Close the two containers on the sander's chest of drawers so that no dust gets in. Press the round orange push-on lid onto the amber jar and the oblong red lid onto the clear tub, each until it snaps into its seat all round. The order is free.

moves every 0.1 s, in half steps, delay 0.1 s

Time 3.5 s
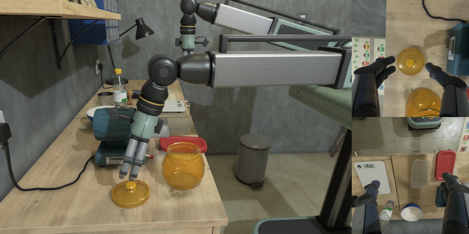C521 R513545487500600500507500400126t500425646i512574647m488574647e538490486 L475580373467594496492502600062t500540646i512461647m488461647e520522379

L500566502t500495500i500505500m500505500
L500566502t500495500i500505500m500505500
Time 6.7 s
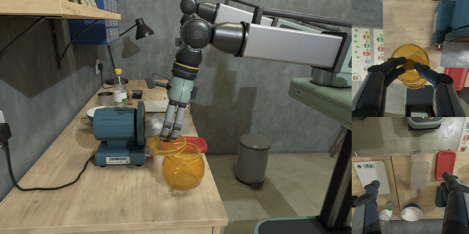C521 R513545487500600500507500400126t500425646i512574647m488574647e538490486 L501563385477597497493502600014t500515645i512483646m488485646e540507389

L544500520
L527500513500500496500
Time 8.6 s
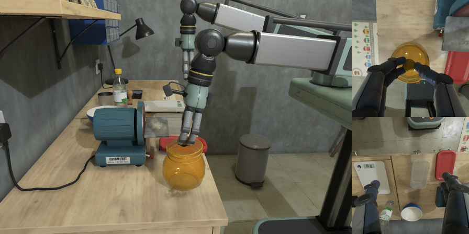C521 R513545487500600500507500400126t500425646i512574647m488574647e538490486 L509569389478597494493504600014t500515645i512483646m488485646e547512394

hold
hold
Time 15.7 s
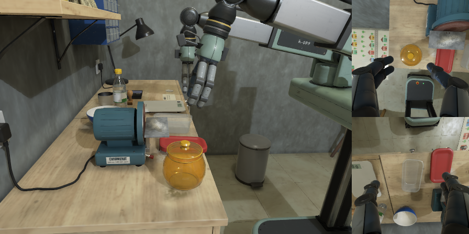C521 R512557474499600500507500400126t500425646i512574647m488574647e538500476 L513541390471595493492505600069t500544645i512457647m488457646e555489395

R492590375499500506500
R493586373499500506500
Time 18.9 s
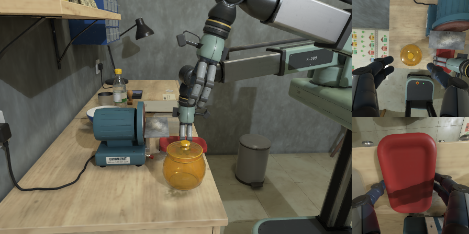C521 R510599438493600500507501400092t500443646i512552647m488552647e538535445 L513541389471595493492505600069t500544645i512457647m488457646e555489395

Rt500537495i500470497m500470497
hold
hold
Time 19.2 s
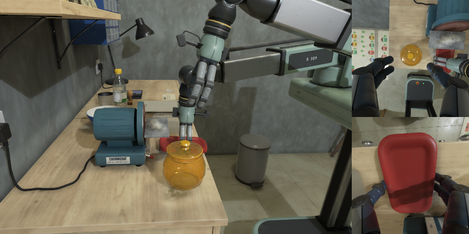C521 R510599438493600500507501400091t500444645i512552647m488552647e538535445 L513541389471595493492505600069t500544645i512457647m488457646e555489395

hold
R502496500
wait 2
R514478501
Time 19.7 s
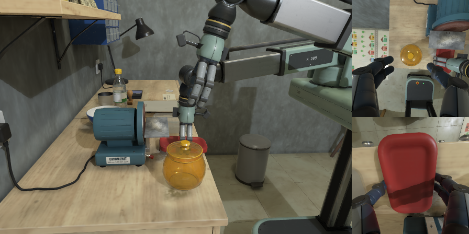C521 R510599438493600500507501400091t500444645i512552647m488552647e538535445 L513541389471595493492505600069t500544645i512457647m488457646e555489395

R532456503
R559434510
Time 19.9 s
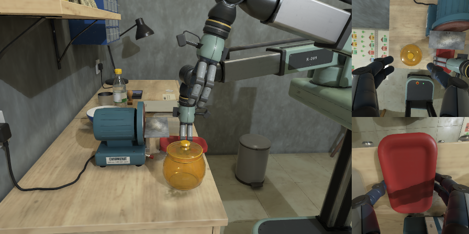C521 R511598438493600500507501400091t500444645i512552647m488552647e539533446 L513541389471595493492505600069t500544645i512457647m488457646e555489395

R576420520
R564416547496502500500
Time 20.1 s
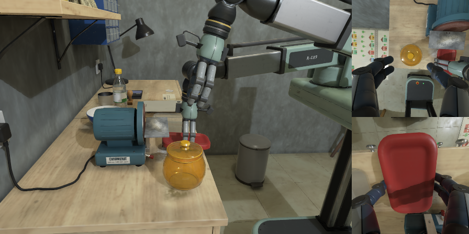C521 R514594438493600500507501400091t500444645i512552647m488552647e542531446 L513541389471595493492505600069t500544645i512457647m488457646e555489395

R535416574494506497500
R496428600492510497500
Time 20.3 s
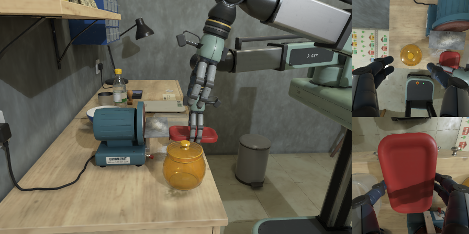C521 R520588440493600500507500400091t500444645i512552647m488552647e548526448 L513541389471595493492505600069t500544645i512457647m488457646e555489395

R467442611490512497500
R445462609490514497500
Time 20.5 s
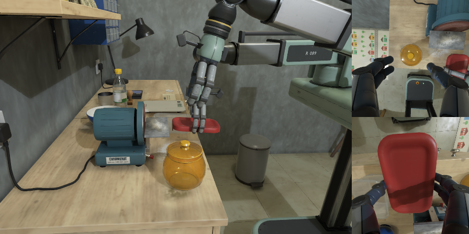C521 R520580450494600497504497400091t500444645i512552647m488552647e548519459 L513541389471595493492505600069t500544645i512457647m488457646e555489395

R434476602492512497500
R424490593492510497500
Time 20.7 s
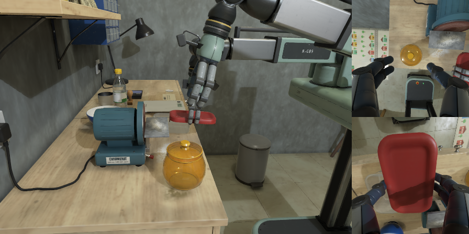C521 R517578456494600495501495400091t500444645i512552647m488552647e546518464 L513541389471595493492505600069t500544645i512457647m488457646e555489395

R423498587494510497500
R429504571494508499500
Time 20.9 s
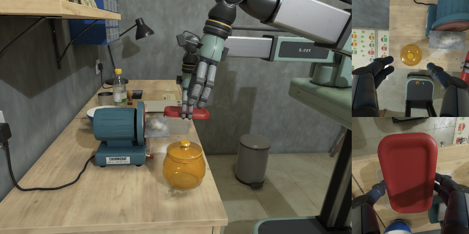C521 R510577465495600493497493400091t500444645i512552647m488552647e537517474 L513541389471595493492505600069t500544645i512457647m488457646e555489395

R442506557496506500500
R460504536498504500500
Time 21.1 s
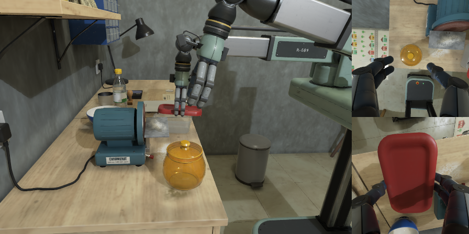C521 R506577470495600491495491400091t500444645i512552647m488552647e534517476 L513541390471595493492505600069t500544645i512457647m488457646e555489395

R478502522
R489500509
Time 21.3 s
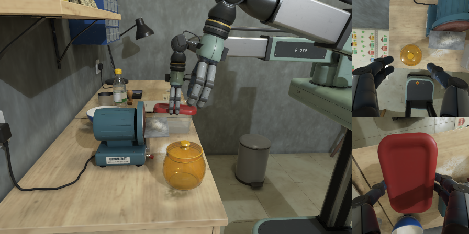C521 R501578474496599491494490401091t500444645i512552647m488552647e529517481 L513541390471595493492505600069t500544645i512457647m488457646e555489395

hold
hold
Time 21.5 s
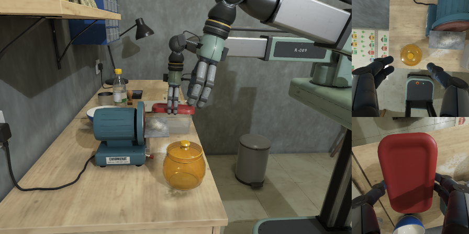C521 R501578474496599491494490401091t500444645i512552647m488552647e528518481 L513541390471595493492505600069t500544645i512457647m488457646e555489395

hold
R500512502500502500500
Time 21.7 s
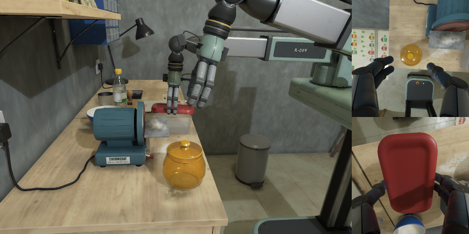C521 R500578475495599491494490401091t500444645i512552647m488552647e528518481 L513541390471595493492505600069t500544645i512457647m488457646e555489395

R502524504
R502532504
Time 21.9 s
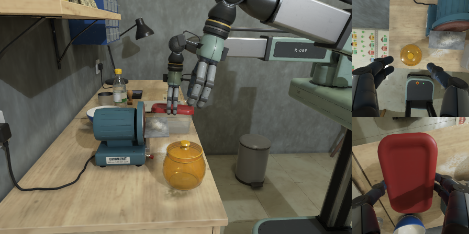C521 R500579475495599491493490401091t500444645i512552647m488552647e528518481 L513541390471595493492505600069t500544645i512457647m488457646e555489395

R502530502
R500526500
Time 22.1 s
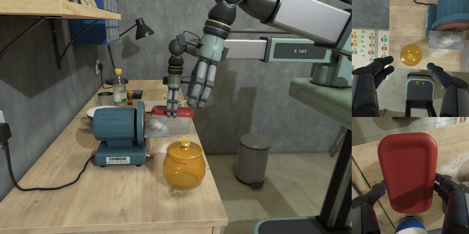C521 R500582475495599491493490401091t500444645i512552647m488552647e528520481 L513541390471595493492505600069t500544645i512457647m488457646e555489395

R500520498
R496512496500500502500
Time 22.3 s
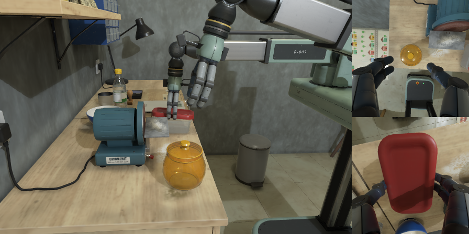C521 R500584475495599491493490401091t500444645i512552647m488552647e528523481 L513541390471595493492505600069t500544645i512457647m488457646e555489395

R495506493
R495502491502500500500
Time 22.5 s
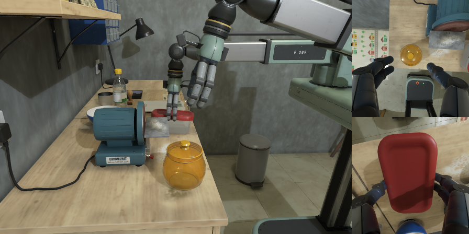C521 R500585475495599491493490401091t500444645i512552647m488552647e528524481 L513541390471595493492505600069t500544645i512457647m488457646e555489395

R495500491504500498500
R497502492508500497500
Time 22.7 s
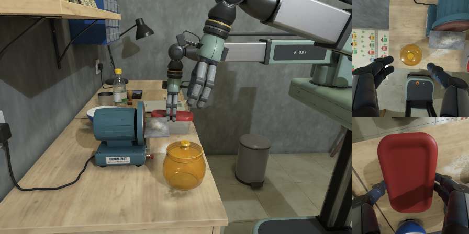C521 R500585474495599491493491401091t500444645i512552647m488552647e528524481 L513541390471595493492505600069t500544645i512457647m488457646e555489395

R497502492513500495500
R499506494515500493500
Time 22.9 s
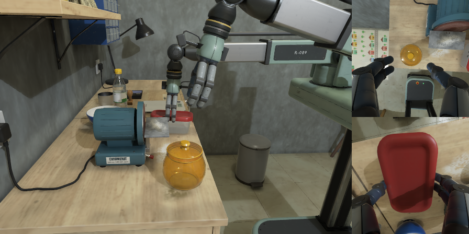C521 R499585474496600493493493401091t500444645i512552647m488552647e527524479 L513541390471595493492505600069t500544645i512457647m488457646e555489395

R498508496513500493500
R498506498509500495500
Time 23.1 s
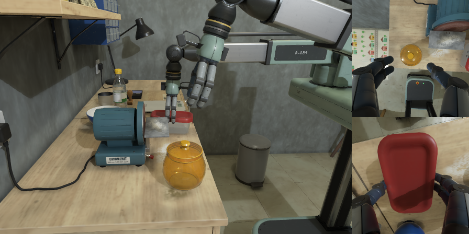C521 R499586473498600498493498400091t500444645i512552647m488552647e525524476 L513541389471595493492505600069t500544645i512457647m488457646e555489395

hold
hold
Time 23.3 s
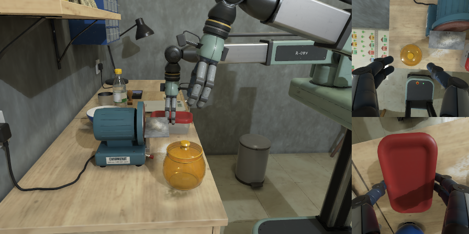C521 R499587473499600500493500400091t500444645i512552647m488552647e524525475 L513541390471595493492505600069t500544645i512457647m488457646e555489395

hold
R502506500
R502512500502500500500
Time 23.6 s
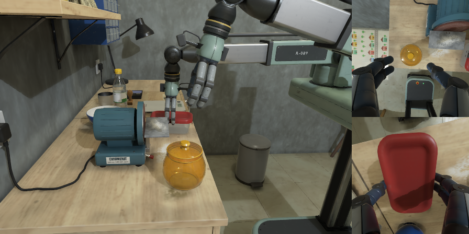C521 R499587473500600500493500400091t500444645i512552647m488552647e524525475 L513541390471595493492505600069t500544645i512457647m488457646e555489395

R502518500
R500520500
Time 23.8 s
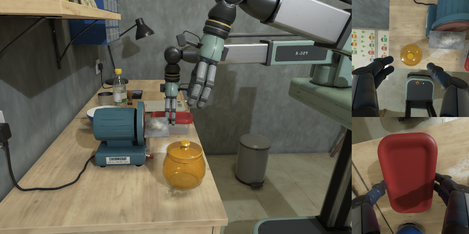C521 R499587473500600500493500400091t500444645i512552647m488552647e524525475 L513541389471595493492505600069t500544645i512457647m488457646e555489395

R500522500
R500524500
